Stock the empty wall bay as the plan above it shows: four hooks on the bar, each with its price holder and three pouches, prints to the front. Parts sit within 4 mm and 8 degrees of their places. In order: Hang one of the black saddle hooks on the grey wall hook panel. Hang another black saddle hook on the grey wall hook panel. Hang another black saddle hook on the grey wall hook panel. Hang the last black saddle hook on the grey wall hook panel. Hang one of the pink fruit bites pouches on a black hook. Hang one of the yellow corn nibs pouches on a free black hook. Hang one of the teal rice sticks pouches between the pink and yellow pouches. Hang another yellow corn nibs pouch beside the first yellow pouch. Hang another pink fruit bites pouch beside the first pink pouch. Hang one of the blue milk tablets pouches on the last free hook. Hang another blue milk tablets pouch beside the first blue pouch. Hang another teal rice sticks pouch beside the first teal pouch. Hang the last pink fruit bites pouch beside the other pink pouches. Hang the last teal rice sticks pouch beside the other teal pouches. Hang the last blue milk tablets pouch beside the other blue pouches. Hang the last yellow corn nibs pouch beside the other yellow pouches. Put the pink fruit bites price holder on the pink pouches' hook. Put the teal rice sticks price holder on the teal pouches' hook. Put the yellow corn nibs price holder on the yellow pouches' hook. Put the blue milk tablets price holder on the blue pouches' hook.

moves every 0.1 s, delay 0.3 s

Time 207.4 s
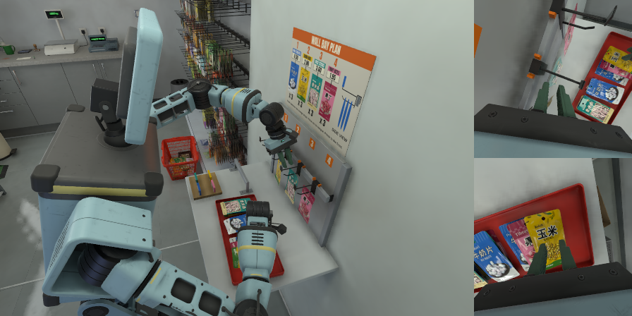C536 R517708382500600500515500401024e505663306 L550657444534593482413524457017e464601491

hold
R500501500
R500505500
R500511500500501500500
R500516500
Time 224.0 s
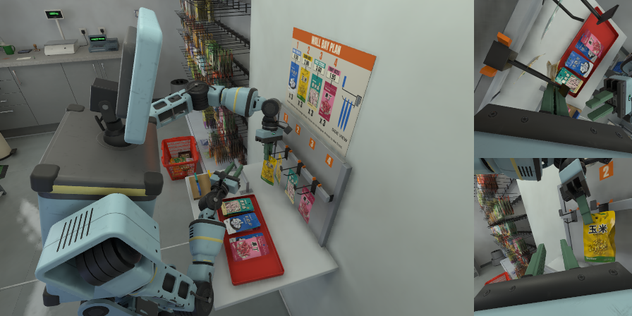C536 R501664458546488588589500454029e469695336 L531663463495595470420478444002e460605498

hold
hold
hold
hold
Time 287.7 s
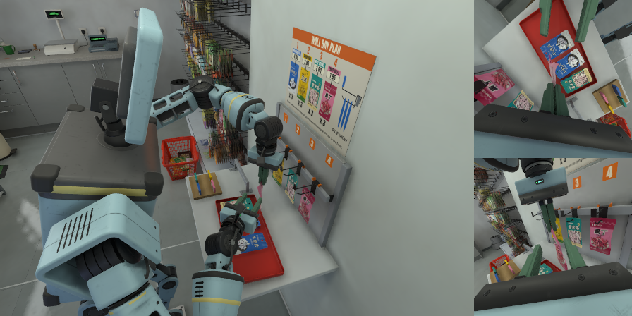C536 R514656402544507590590500456044e480674279 L523658421495600491413500550002e470594477

R509505517
R509504517
R507503515
R506502511
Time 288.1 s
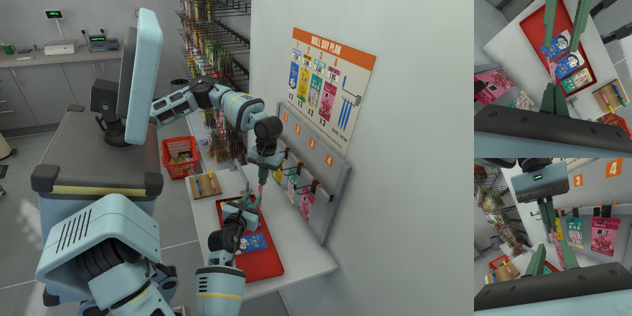C536 R516657407544507590590500456030e482676283 L523658421495600491413500550002e470594477

R504501507
R502500504
hold
hold
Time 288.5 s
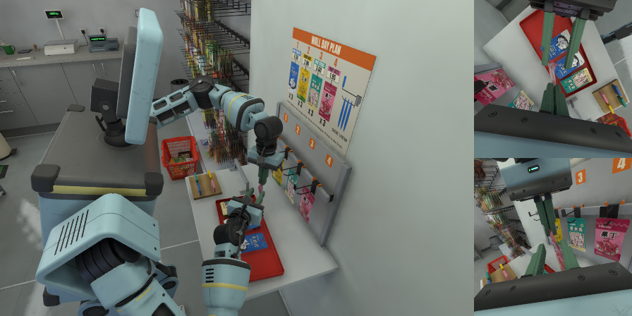C536 R519658412544507590590499456030e485678289 L523658421495600491413500550002e470594477

R500500500500500500478
hold
hold
hold
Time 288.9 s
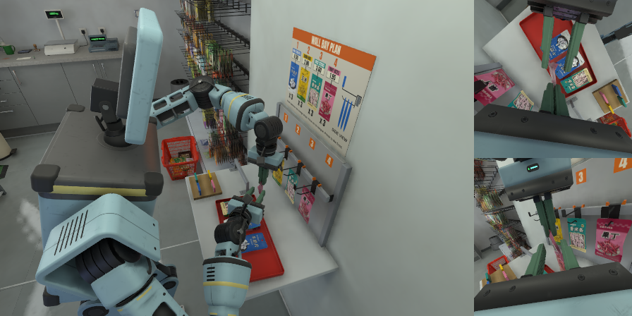C536 R519658413543507590590500456030e485678290 L523658421495600491413500550002e470594477

R500500500500500500495
hold
hold
hold
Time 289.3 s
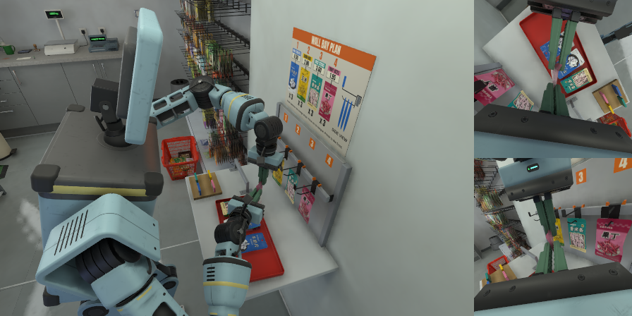C536 R519658413543507590590500456002e485678290 L523658421495600491413500550002e470594477

hold
hold
hold
hold
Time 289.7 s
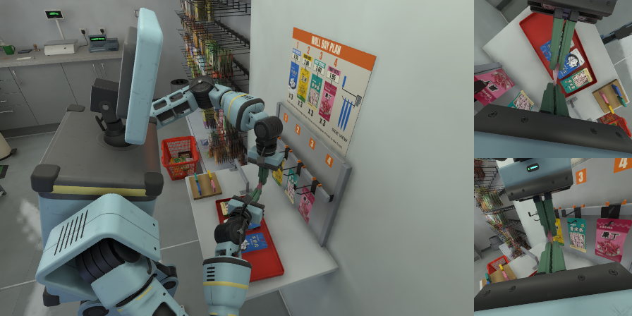C536 R519658413543507590590500456002e485678290 L523658421495600491413500550002e470594477

hold
hold
hold
R499500499
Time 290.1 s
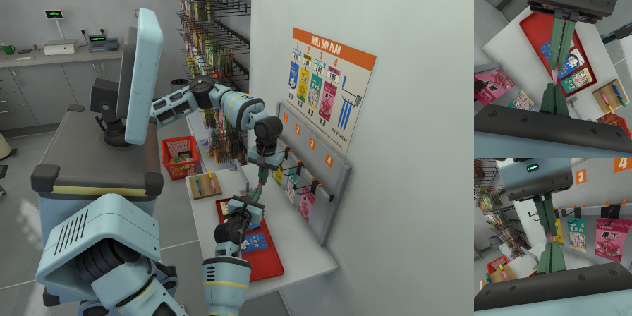C536 R519658413544507590590500456002e485678290 L523658421495600491413500550002e470594477

R499501498
hold
R499501499
R499501499
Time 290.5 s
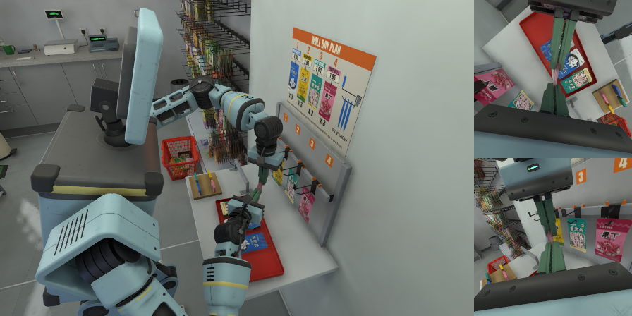C536 R519658413544507590590500456002e485678290 L523658421495600491413500550002e470594477

R499501498
hold
R499501499
R498501499
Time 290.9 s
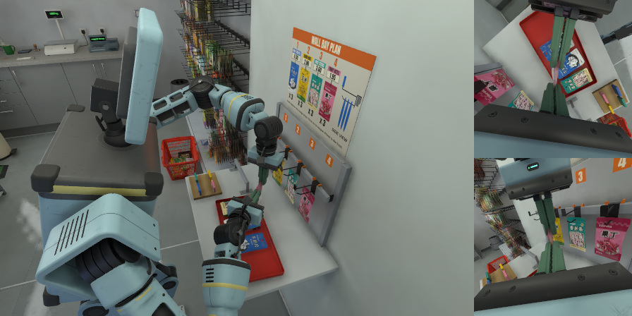C536 R519659412544507590590500456002e485678290 L523658421495600491413500550002e470594477

R498501498
R499501498
hold
R499501498
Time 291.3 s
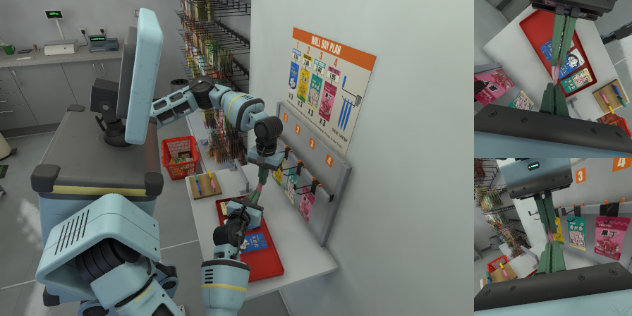C536 R518659412544507590590500456002e484678289 L523659421495600491413500550002e470594477

hold
hold
hold
hold
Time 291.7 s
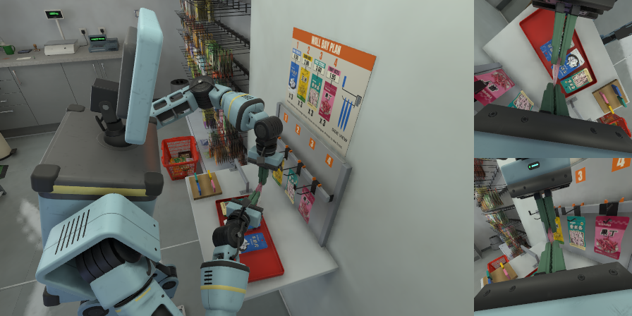C536 R518659411543507590590500456002e483678288 L523659421495600491413500550002e470594477

hold
hold
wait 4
L500500500500500500510
L500500500500500500508
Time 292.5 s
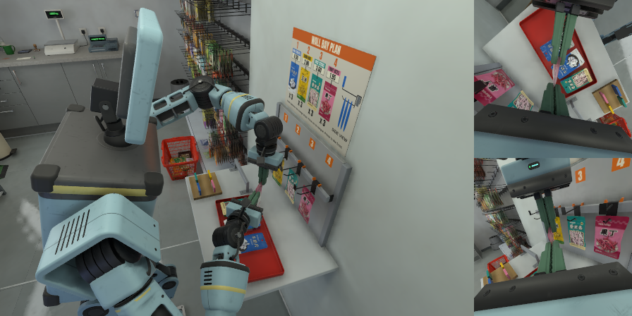C536 R518659411543507590590500456002e483678288 L523659421495600491413500550002e470594477

hold
hold
L500500500499500501500
L500501499497500502500
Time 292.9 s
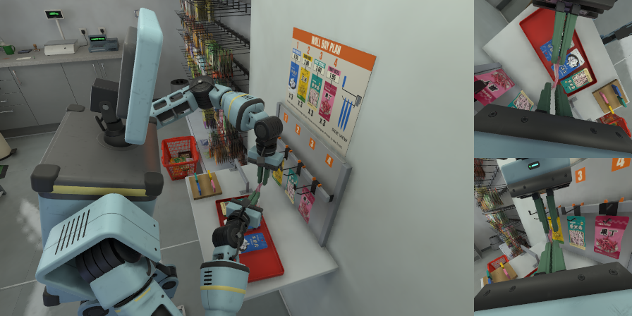C536 R518660411543507590590500456002e483678288 L523658421495600491413500550010e470594477

L500502499495500503500
L500504499492500505500
L500505499490500506500
L499504499491500505500
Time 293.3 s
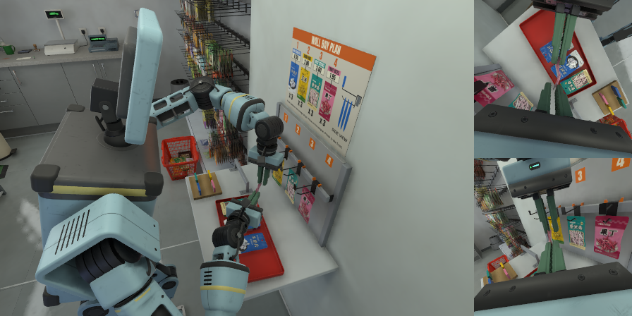C536 R518660411544507590590500456002e483678288 L523659421493599489413500550010e470595478

L499503500494500503500
hold
hold
L501499499500500500497
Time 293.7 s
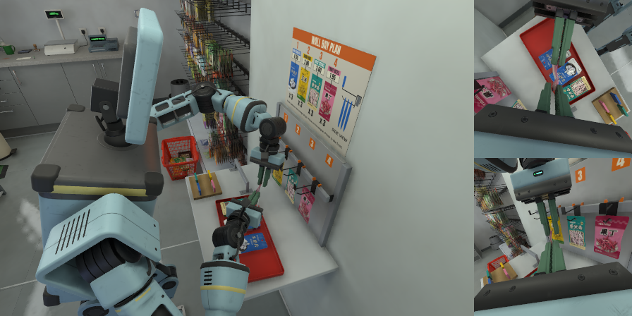C536 R518660411543507590590500456002e483678288 L523660420486596476413500550010e470600481

hold
L500500500
hold
hold
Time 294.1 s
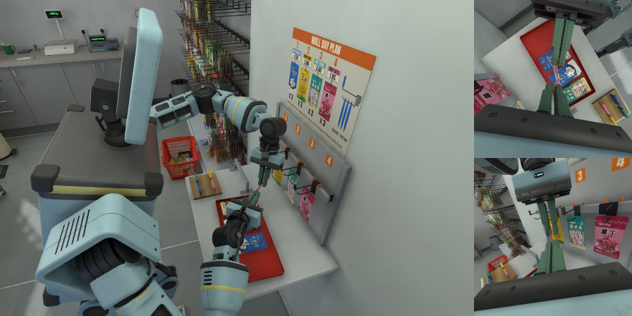C536 R518659411544507590590499456002e483678288 L523660420486596475413500550003e470601481

L500500500500500500495
hold
hold
hold
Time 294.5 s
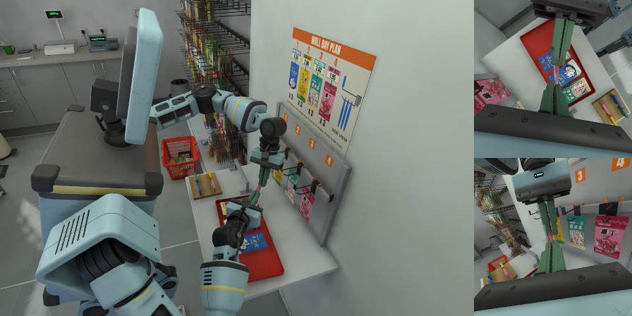C536 R518659411544507590590499456002e483678288 L523661420486596475413500550002e470601481

hold
hold
hold
hold
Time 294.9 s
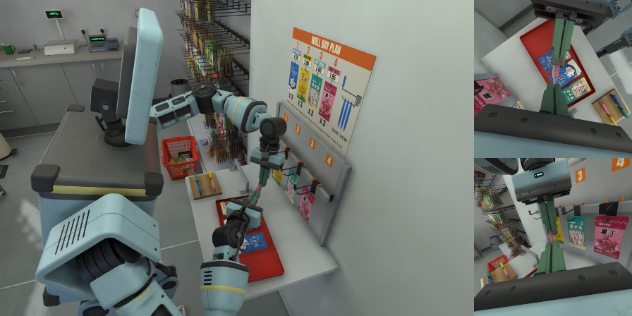C536 R518660411544507590590500456002e483678288 L523661420485596475413500550002e470601481

hold
R500500500500500500528
hold
hold
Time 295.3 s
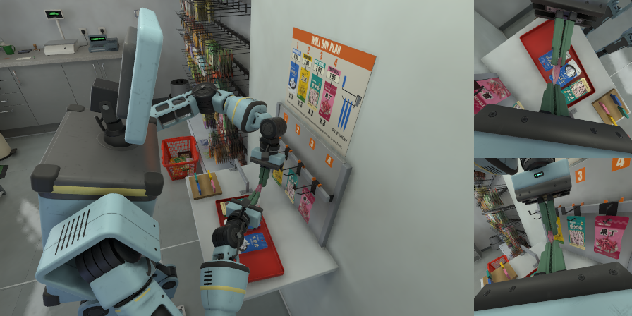C536 R518660411544507590590500456002e483678288 L523661420485596475413500550002e470601481

hold
R499500498
R497500495
R495499490501500500500
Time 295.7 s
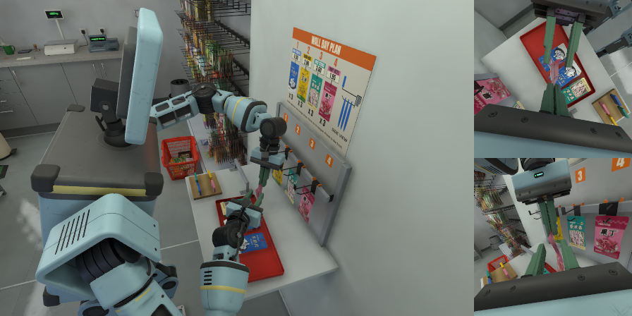C536 R518659411544507590590500456030e483678288 L523661420486596475413500550002e470601481

R492499483502500499500
R492501482505501498500 L501500500500499500500
R496506490510501496500 L502500499501496500500
R502511499512501494500 L504501497501491501500
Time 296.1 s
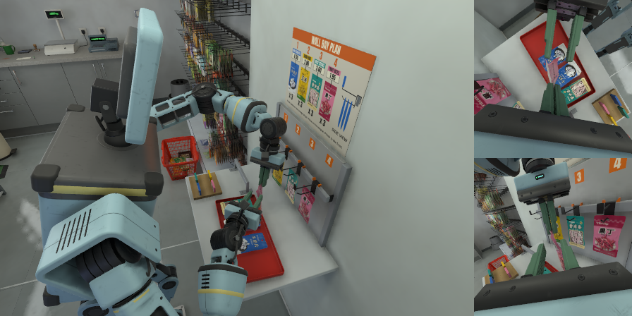C536 R516659408544506590590500456030e482677286 L523661420486596475413500550002e470601481

R506512506509501495500 L508501496502485502500
R506508509505501497500 L510502494502479502500e503494491
R504504506 L511503492503475502500
L511504492503472503500
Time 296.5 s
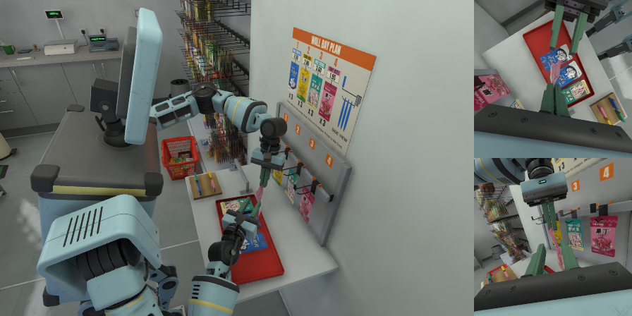C536 R516662404545491589589500455030e470683283 L524661419487596475409498541002e470601480

L511505491502471503500
L511505492502470502500
L511506494501470502500e502493491
L512506495501470503500
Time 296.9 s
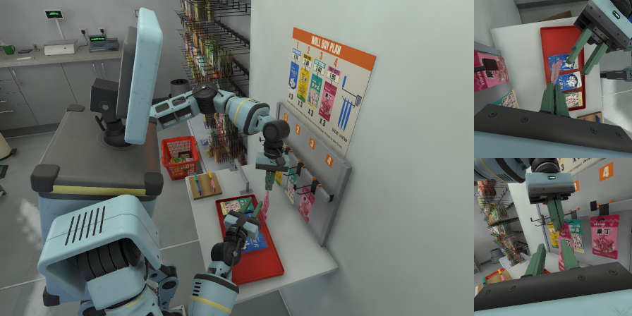C536 R517664406545488588589500454030e467688287 L529662416492597475400493504002e472599476

L514505497500471503500
L515504499500472502500
L515504501500475502500
L513502502500480502500
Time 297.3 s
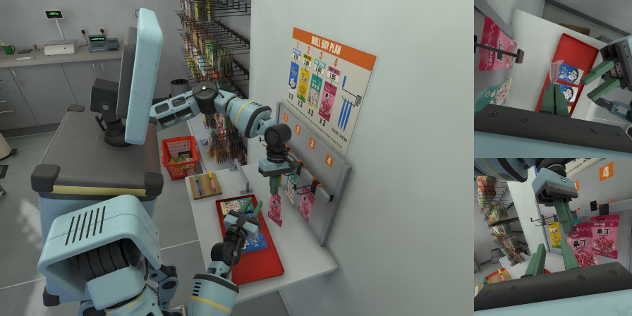C536 R517664406545488588589500454030e467688287 L534665413499597475409489460002e473597472

L509502502499486501500
L506501502499491500500
L503500501500496500500
hold
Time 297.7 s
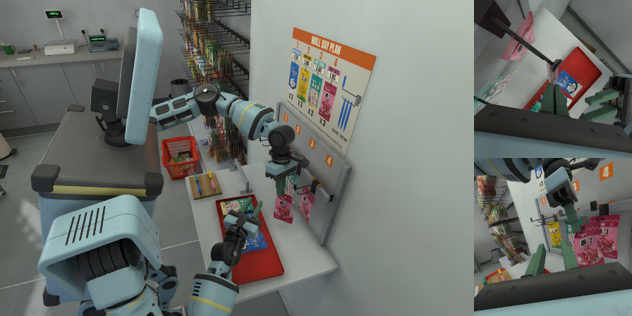C536 R517664406545488588589500454030e467688287 L540666414504597476428486432002e474598469

hold
hold
hold
hold
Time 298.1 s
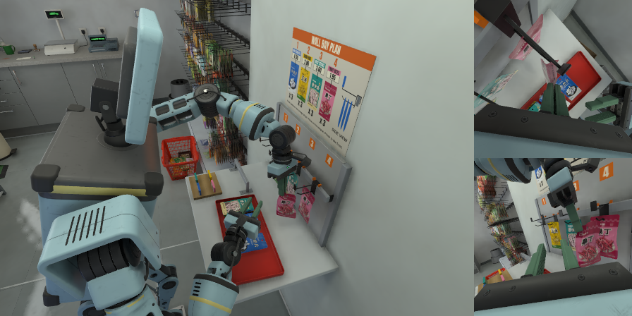C536 R517664406545488588589500454030e467688287 L541666414505597476432486428002e474598468

hold
hold
hold
hold
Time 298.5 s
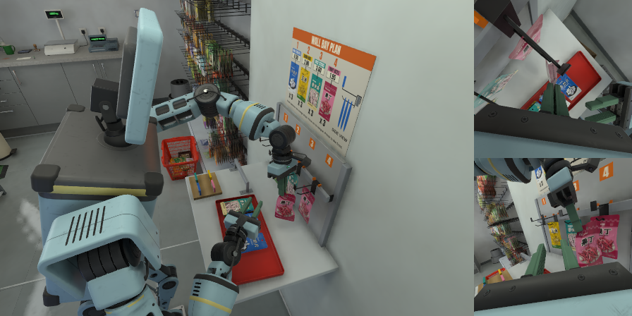C536 R517664406545488588589500454030e467688287 L541666414505597476431486428002e474598468

R498496498498500501514 L497500500500503500500
R496492495496499502500 L495500500501507499500
R494488491492499504500 L492500500502513498500e498497503
R492486489490499506500e524472481 L489499500502518498500e497495504
